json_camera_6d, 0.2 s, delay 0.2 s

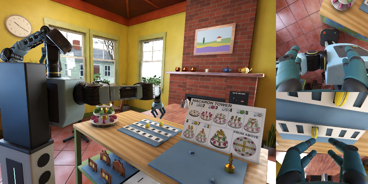R 170 192 1182, 15 90 42, -83 -11 55, 31, tips 19 -23 131, 19 24 131, -19 24 131, -19 -23 131. L -564 -154 936, -3 99 14, 94 8 -34, 112, tips 19 66 131, 19 -66 131, -19 -66 131, -19 66 131. Base. Camera 451, 3 -99 -14
{"right": {"position": [0.170, 0.192, 1.182], "rotation": [-0.537, 0.429, -0.727, -0.830, -0.114, 0.546], "gripper": 0.031, "thumb": [0.019, -0.023, 0.131], "index": [0.019, 0.024, 0.131], "middle": [-0.019, 0.024, 0.131], "ring": [-0.019, -0.023, 0.131]}, "left": {"position": [-0.564, -0.154, 0.936], "rotation": [0.347, -0.122, 0.930, 0.937, 0.075, -0.340], "gripper": 0.112, "thumb": [0.019, 0.066, 0.131], "index": [0.019, -0.066, 0.131], "middle": [-0.019, -0.066, 0.131], "ring": [-0.019, 0.066, 0.131]}, "base": [0.000, 0.000, 0.000]}

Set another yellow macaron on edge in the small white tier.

{"right": {"position": [0.203, 0.206, 1.181], "rotation": [-0.633, 0.417, -0.652, -0.749, -0.115, 0.653], "gripper": 0.031, "thumb": [0.019, -0.024, 0.131], "index": [0.019, 0.024, 0.131], "middle": [-0.019, 0.023, 0.131], "ring": [-0.019, -0.022, 0.131]}, "left": {"position": [-0.564, -0.154, 0.936], "rotation": [0.347, -0.121, 0.930, 0.937, 0.075, -0.340], "gripper": 0.112, "thumb": [0.019, 0.066, 0.131], "index": [0.019, -0.066, 0.131], "middle": [-0.019, -0.066, 0.131], "ring": [-0.019, 0.066, 0.131]}, "base": [0.000, 0.000, 0.000]}
